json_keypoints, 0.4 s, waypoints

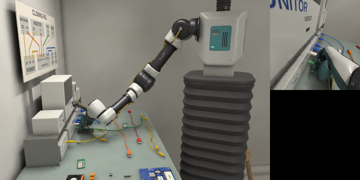R 241 -683 14, 13 -45 -88, -85 -51 14, 0, tips 18 35 107, 20 53 108, 6 45 62, -10 43 55, -22 42 51. Base. Camera 1146 41 470, -90 -39 -21, -40 92 0
{"arm": {"points": [226.2, -629.0, 119.4, 249.9, -678.2, 12.1, 233.0, -688.4, 14.9], "thumb": [17.9, 34.8, 106.7], "index": [19.6, 53.4, 108.3], "middle": [6.2, 45.1, 62.3], "ring": [-9.9, 43.2, 55.4], "little": [-21.9, 41.6, 50.8]}, "base": [0.0, 0.0, 0.000]}

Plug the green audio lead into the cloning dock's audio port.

{"arm": {"points": [226.5, -630.6, 119.2, 250.7, -680.1, 12.2, 233.7, -690.3, 14.9], "thumb": [18.8, 47.6, 99.9], "index": [21.0, 43.2, 101.3], "middle": [6.2, 44.3, 63.0], "ring": [-10.0, 42.7, 56.0], "little": [-21.4, 41.3, 50.7]}, "base": [0.0, -0.3, 0.000]}
